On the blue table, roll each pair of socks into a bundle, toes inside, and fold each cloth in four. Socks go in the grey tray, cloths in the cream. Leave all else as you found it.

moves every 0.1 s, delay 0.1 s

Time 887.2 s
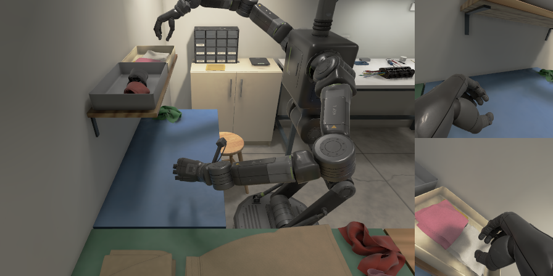C534 R448571579480598499402480494021t515529624i521565626m504565625r487565622l473568609e551539618 L482653433493568573597520491023t515472624i521434625m504434625r487433621l472432609e580601379

R508498504
hold
hold
hold
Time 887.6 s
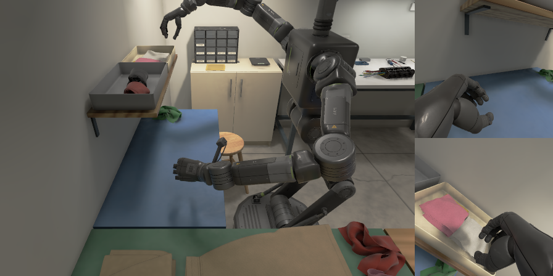C534 R454570582482598499402482494025t515527624i521567626m504567625r487567622l473569609e555539622 L482653433493568573597520491023t515472624i521434625m504434625r487433621l472432609e580601379

R517505502500498498500t500499500i500501500m500501500r500502500l500501500
R533511503500496497500t500498500i500502500m500502500r500503500l500502500
R541514504500495497500
R540514503500496497500t500497500i500502500m500502500r500502500l500502500
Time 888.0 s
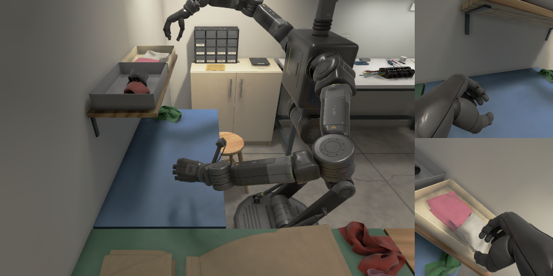C534 R460573582484599499402484491026t515526624i521568626m504568625r487568622l473570609e559541626 L482654432493568573597520491023t515472624i521434625m504434625r487433621l472432609e580601379

R538514503500496496500e523509517
R535516502501495496500i500502500r500501500l500502500
R524524502500492498500m500501500
R512533503500490500500t500499500m500501500r500501500
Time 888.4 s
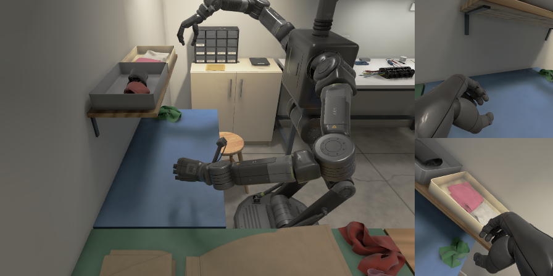C534 R477579583489599498402489485031t515524624i521570626m504570625r487570622l472572609e569546634 L482653433493568573597520491023t515472624i521434625m504434625r487433621l472432609e580601379

R506537504500490500500i500501500
R504538504499490501500t500498500i500501500m500501500r500502500l500501500
R505538503499489501500m500501500e509516508
R505537503499489501500i500501500m500502500l500502500
